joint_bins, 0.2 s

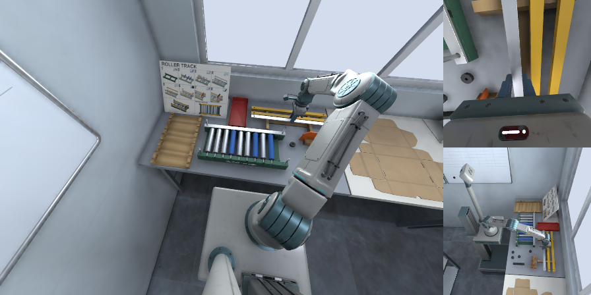R joints 32 56 26 77 -27 54 -88, 654 -173 65, 0 0 -100, 100 -2 0, 21. Torso joints 555. Base. Camera -8 160 732, 52 7 -85, 14 -99 0

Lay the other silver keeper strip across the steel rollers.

130 112 132 132 134 140 127 1 128 128 128 128
